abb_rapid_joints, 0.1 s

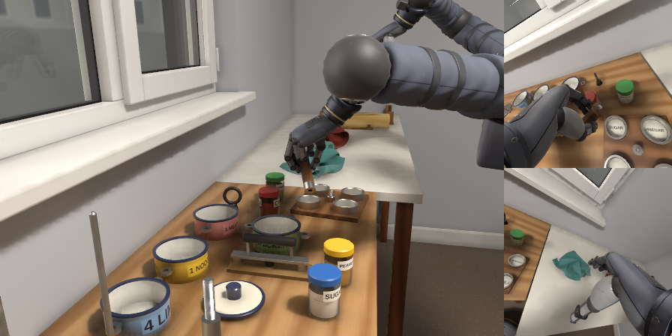R joints 119 37 -79 121 -93 98 -96, 431 -89 332, 0 0 -100, 100 0 0, 96, tips 15 -12 123, 21 106 124, 4 106 125, -13 107 122, -28 104 102. L joints 112 64 -116 136 54 -85 120, 461 260 132, 14 -16 -98, -76 -65 0, 19, tips 16 -28 124, 23 -62 125, 6 -62 125, -10 -42 56, -22 -42 51. Torso joints 603. Camera -39 1083 413, 60 -75 -28, -78 -62 -3
T_ROB_R: MoveAbsJ [118.8,36.8,-79.3,121.2,-92.6,98.3,-96.4], vmax, fine, tool0;
T_ROB_R: g_MoveTo 96.0;
T_ROB_R: Set_thumb [15.0,-12.0,123.1];
T_ROB_R: Set_index [21.1,105.6,124.2];
T_ROB_R: Set_middle [3.9,106.3,125.3];
T_ROB_R: Set_ring [-12.5,106.7,121.6];
T_ROB_R: Set_little [-28.2,104.3,102.2];
T_ROB_L: MoveAbsJ [112.2,64.1,-115.5,136.3,54.2,-84.7,120.3], vmax, fine, tool0;
T_ROB_L: g_MoveTo 19.4;
T_ROB_L: Set_thumb [15.8,-28.0,124.1];
T_ROB_L: Set_index [23.3,-62.4,124.9];
T_ROB_L: Set_middle [6.0,-62.5,125.3];
T_ROB_L: Set_ring [-10.0,-41.9,56.3];
T_ROB_L: Set_little [-21.7,-41.6,51.2];
Set_torso [603.2];

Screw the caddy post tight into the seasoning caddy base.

T_ROB_R: MoveAbsJ [118.8,36.8,-79.3,121.2,-92.7,98.3,-96.3], vmax, fine, tool0;
T_ROB_L: MoveAbsJ [110.0,70.9,-115.9,138.8,46.8,-72.5,118.6], vmax, fine, tool0;
T_ROB_L: g_MoveTo 4.5;
T_ROB_L: Set_thumb [17.7,-54.7,114.1];
T_ROB_L: Set_index [21.6,-50.1,120.7];
T_ROB_L: Set_middle [5.2,-49.3,119.9];
T_ROB_L: Set_ring [-10.5,-41.5,56.7];
T_ROB_L: Set_little [-21.0,-40.8,51.8];
